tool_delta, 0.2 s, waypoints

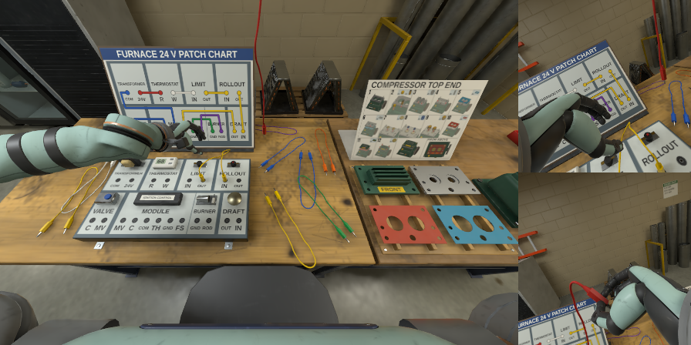R 64 -19 384, -77 47 44, 49 0 87, 2, tips 15 28 91, 16 48 92, 5 38 53. L -171 362 361, 35 92 17, 6 16 -98, 37, tips 13 -14 104, 20 -64 105, 5 -64 105. Base. Head 0 49. Camera 569, 0 81 58, 100 0 0

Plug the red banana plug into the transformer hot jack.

R502498501500500500498t501507496i500493496m500500500 L501501500500500500501t500500500m500499500 B500500500 E500499
